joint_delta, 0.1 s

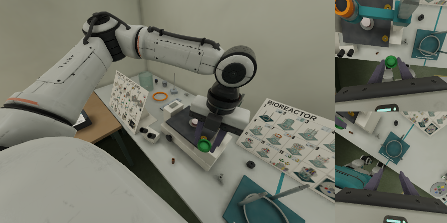R joints 125 62 -85 127 126 -107 56, 291 -241 1147, -1 1 -100, 26 -97 -1, 61. L joints 111 27 -99 111 107 -84 86, 379 69 1028, 0 -1 -100, 7 -100 1, 44. Torso joints 387. Base. Head 36 42. Camera 138 49 1363, 60 44 -67, 59 -81 0

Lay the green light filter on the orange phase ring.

L534505536451548441460491
